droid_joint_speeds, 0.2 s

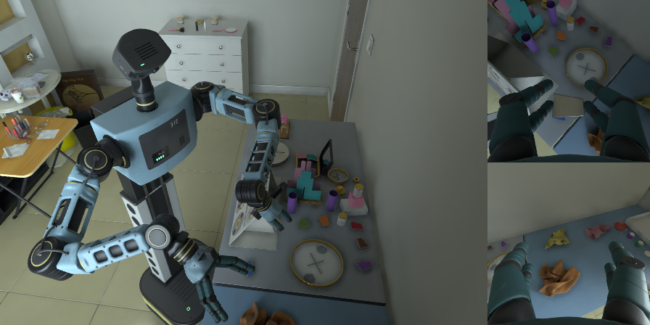R joints 51 60 -41 115 -133 64 -53, 608 -248 1176, 81 15 -57, 18 -98 0, 112, tips 19 -66 131, 19 66 131, -19 66 131, -19 -66 131. L joints 94 9 -102 79 -103 103 51, 518 86 1055, 16 47 -87, 95 -30 1, 44, tips 19 30 131, 19 -30 131, -19 -31 131, -19 31 131. Torso joints 798. Base. Camera 887 -521 1926, -48 57 -66, 78 62 -3

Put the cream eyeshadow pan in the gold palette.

[0.00, 0.01, 0.00, 0.00, 0.00, -0.01, 0.00, 0.00, 0.000, 0.000, 0.000, 0.000, 0.000, 0.000, 0.000, 0.000, 0.000, 0.000, 0.000, 0.000, 0.28, 0.52, -0.24, 0.16, 0.32, -0.05, 0.11, 0.60, 0.000, 0.000, 0.000, 0.000, 0.000, 0.000, 0.000, 0.006, 0.000, 0.000, -0.005, 0.000, 0.000, 0.000, 0.000, 0.00]
